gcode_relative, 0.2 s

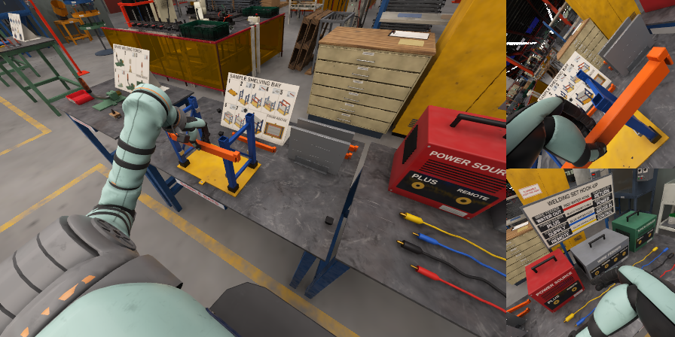R 381 -348 1264, 48 66 -57, 60 -73 -34, 81, tips 13 -10 103, 18 89 104, 3 90 105. L 388 423 1040, 1 6 -100, -100 -3 -1, 12, tips 13 -26 104, 18 -50 105, 3 -50 105. Base. Head 32 43. Camera 108 44 1404, 55 38 -74, 52 -85 -5

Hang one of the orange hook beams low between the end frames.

T2 G91 G1 X-9.0 Y34.1 Z-30.4 A0.0 B-0.1 C0.7 S0.0
